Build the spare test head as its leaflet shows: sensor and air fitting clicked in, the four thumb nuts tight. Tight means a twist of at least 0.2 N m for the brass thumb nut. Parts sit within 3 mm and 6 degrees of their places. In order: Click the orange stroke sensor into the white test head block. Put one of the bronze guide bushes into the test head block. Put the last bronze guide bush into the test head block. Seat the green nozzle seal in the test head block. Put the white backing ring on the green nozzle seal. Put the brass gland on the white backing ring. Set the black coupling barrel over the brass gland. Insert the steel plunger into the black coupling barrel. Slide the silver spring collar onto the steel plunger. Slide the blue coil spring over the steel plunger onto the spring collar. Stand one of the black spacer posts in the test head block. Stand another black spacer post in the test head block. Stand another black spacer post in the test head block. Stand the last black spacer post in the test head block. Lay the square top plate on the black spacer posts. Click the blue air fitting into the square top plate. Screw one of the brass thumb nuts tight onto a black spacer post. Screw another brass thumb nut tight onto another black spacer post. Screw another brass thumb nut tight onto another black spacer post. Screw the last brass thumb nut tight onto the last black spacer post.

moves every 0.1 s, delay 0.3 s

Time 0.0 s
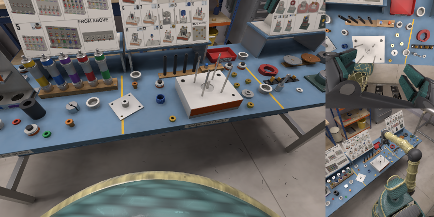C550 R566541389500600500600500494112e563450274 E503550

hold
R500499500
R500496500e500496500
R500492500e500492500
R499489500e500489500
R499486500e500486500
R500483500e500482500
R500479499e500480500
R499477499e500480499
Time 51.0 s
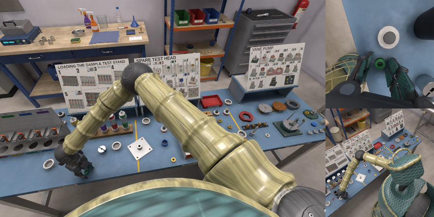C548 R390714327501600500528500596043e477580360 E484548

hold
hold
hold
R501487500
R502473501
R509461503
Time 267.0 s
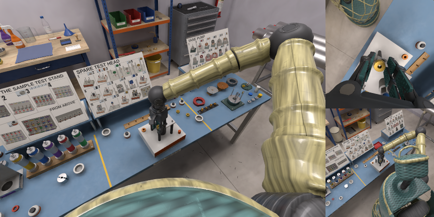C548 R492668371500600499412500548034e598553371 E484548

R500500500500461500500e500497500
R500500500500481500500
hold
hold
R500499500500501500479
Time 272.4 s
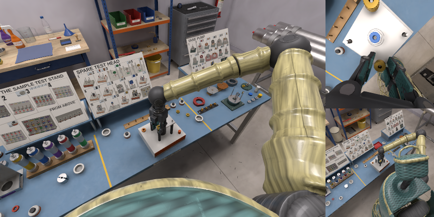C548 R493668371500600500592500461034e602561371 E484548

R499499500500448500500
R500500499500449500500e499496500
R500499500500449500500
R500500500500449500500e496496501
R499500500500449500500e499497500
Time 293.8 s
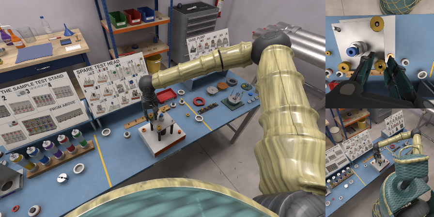C548 R480668390500600500402500478030e589561375 E484548

hold
hold
R501500500500522500500e501503500
R501500500500544500500e501503500
R501500500500551500500e500501500
R501500500500552500500e500503500
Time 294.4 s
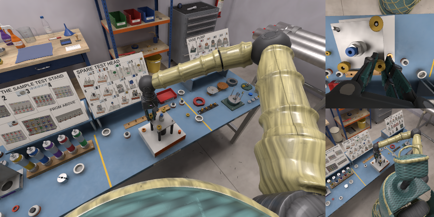C548 R480668389500600500402500482021e589562375 E484548

R501500500500552500500e501504500
R501500500500552500500
R500500500500552500500e500500500
R500500500501552500500e503503499
R501500500501552500500e503502499
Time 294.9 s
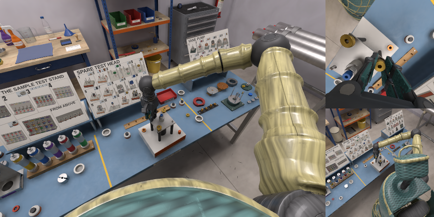C548 R480669389500600500429500571021e590563376 E484548

R501500500500552500500e501502500
R501500500500552500500e501501500
R500500500501551500500e500502500
R500500500500551500500
R501500500500552500500e501500500
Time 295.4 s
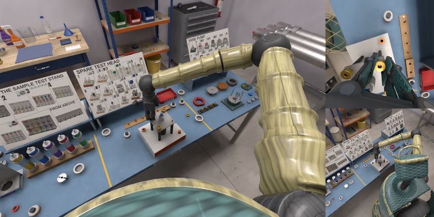C548 R480669389500600500520500598021e590564375 E484548

R501500500501552500500e501503500
R501500500500552500500e503503499
R501500500500551500500e502503499
R501500500500551500500e500502500
R501500500500552500500e501501500
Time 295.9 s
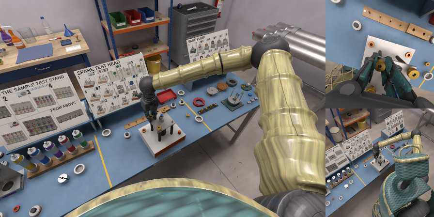C548 R480669389499600500593501538021e591566375 E484548

R501500500500552500500e500502500
R501500500500551500500e503503499
R501500500500551500500e500503500
R501500500500551500500e500503500
R501500500500548500500e500502500
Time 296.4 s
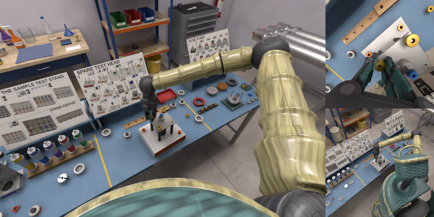C548 R480669389499600500583500444021e591566375 E484548

R501500500500530500500
R501500500500510500500
hold
hold
R501500500500500500515
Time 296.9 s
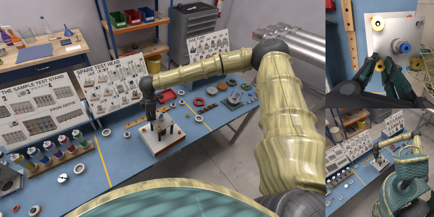C548 R480669389499600500522500402021e591567375 E484548

R501500500500500500513
hold
hold
R499499499500488500500
R499499499500467500500e500499500
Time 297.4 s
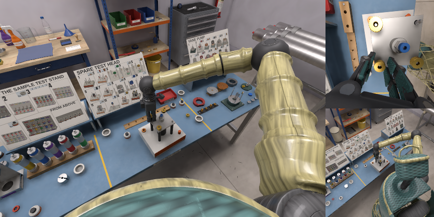C548 R480669390499600500521500402034e591567375 E484548

R500500500501453500500e499500500
R500500500501449500500e499499500
R500499500500448499500e500498500
R500499500500449499500
R499500500500449500500e500498500
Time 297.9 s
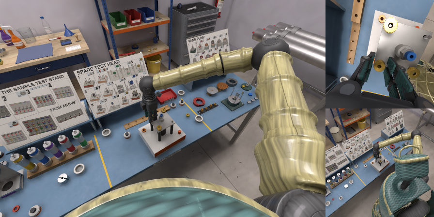C548 R480669390499600501567501426034e591566375 E484548

R499499499500449500500
R500500499500449499500e500499500
R499500500500448500500
R499501500500448500500e500499500
R499499500500449500500e498499501
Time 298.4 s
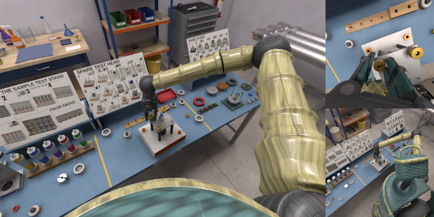C548 R480668389499600500599500515034e591564375 E484548

R500500499500449499500e498499501
R500500500500449499500e500498500
R500500500500448500500
R500499500500449500500e499497500
R499499499500449500500e501499500
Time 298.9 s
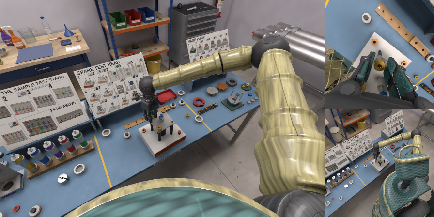C548 R480669389500600500542500591034e590565376 E484548

R499500499500448500500e500499500
R500500500500449500500e500500500
R500499500500449499500e500498500
R500500500500448499500e500497500
R499500499500449500500e500498500
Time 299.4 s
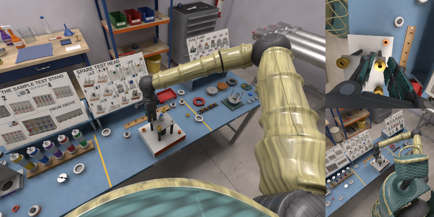C548 R480668389500600500448500586034e590563375 E484548

R499499500500449500500e501498500
R500500500500449500500e501500500
R500500500500460500500
R500499500500481500500
hold
